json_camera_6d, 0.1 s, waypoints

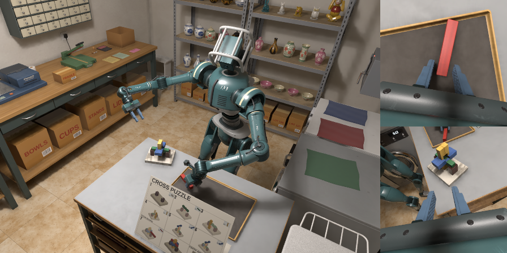R -327 -50 1730, 55 83 -7, -69 40 -60, 34. L 4 321 1498, -24 54 80, 84 -29 45, 38. Base. Camera 1177, 3 -81 -59
{"right": {"position": [-0.327, -0.050, 1.730], "rotation": [0.468, -0.375, -0.800, -0.694, 0.404, -0.596], "gripper": 0.034}, "left": {"position": [0.004, 0.321, 1.498], "rotation": [-0.477, -0.789, 0.388, 0.845, -0.289, 0.450], "gripper": 0.038}, "base": [0.000, 0.000, 0.000]}

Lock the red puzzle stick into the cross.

{"right": {"position": [-0.327, -0.050, 1.730], "rotation": [0.469, -0.372, -0.801, -0.699, 0.399, -0.594], "gripper": 0.034}, "left": {"position": [0.004, 0.328, 1.501], "rotation": [-0.478, -0.788, 0.389, 0.844, -0.289, 0.452], "gripper": 0.038}, "base": [0.000, 0.000, -0.001]}
